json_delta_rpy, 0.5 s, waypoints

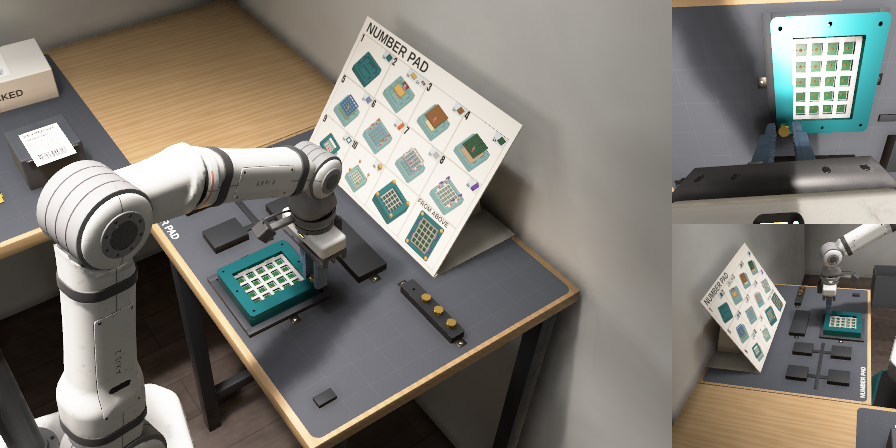R 429 183 46, 0 0 -100, -26 97 0, 21. Camera 134 -634 985, 27 67 -69, 93 -38 0

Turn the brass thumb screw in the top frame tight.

{"arm": {"position": {"x": -0.2, "y": 0.1, "z": 0.5}, "rotation": {"roll": 0.0, "pitch": 0.0, "yaw": -0.1}, "grip": 0.07}}
